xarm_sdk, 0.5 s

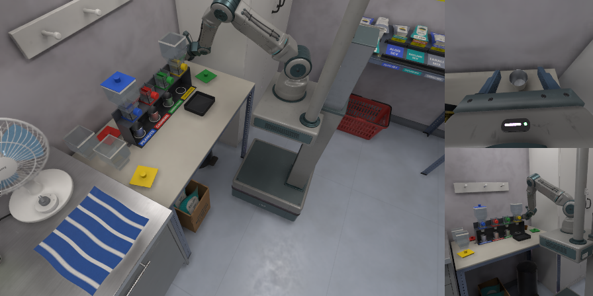R 739 -42 117, 87 0 -50, 0 -100 0, 80. Base. Camera -49 995 940, 25 -54 -80, -90 -43 0
arm.set_servo_cartesian([738.9, -42.3, 117.1, 179.8, -59.9, 0.2])
arm.set_gripper_position(619)
base.move(0.0, 0.0, 0.0)

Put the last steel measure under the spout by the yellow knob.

arm.set_servo_cartesian([750.5, -38.3, 109.0, 179.7, -59.9, 0.0])
base.move(0.1, 0.0, 0.0)
